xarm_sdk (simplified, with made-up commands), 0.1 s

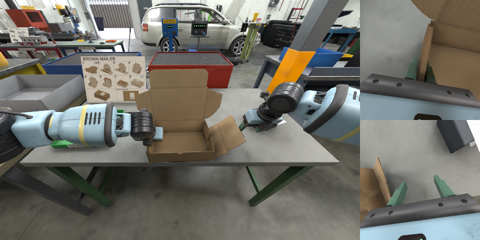R 581 -304 89, 31 1 -95, 2 -100 0, 70. L 580 130 26, 46 6 -88, 2 -100 -6, 15. Base. Head 0 41. Camera 212 0 469, 75 0 -66, 0 -100 0
right.set_servo_cartesian([580.9, -303.7, 89.4, 179.9, -17.8, 1.2])
right.set_gripper_position(540)
left.set_servo_cartesian([580.4, 129.8, 25.6, -176.4, -27.6, -0.6])
left.set_gripper_position(119)
base.move(0.0, 0.0, 0.0)
head.move(-0.1, 41.3)

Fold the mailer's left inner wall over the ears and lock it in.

right.set_servo_cartesian([582.3, -303.5, 88.4, 179.9, -17.7, 1.2])
left.set_servo_cartesian([580.4, 131.7, 4.6, -175.4, -27.8, -0.8])
left.set_gripper_position(115)
base.move(0.1, -0.2, 0.0)
